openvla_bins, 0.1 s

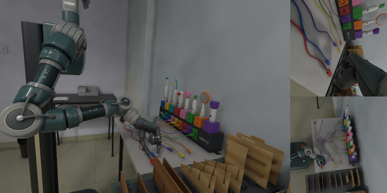R 31 220 558, 18 89 -43, 93 -1 37, 16, tips 15 25 124, 15 68 126, 7 43 74, -10 40 66, -21 39 59. Base. Camera 355, 6 -98 -17

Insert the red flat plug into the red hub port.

128 130 128 127 129 128 42 128 128 128 128 128 128 128 128 128 128 128 128 128 128 128 128 128 128
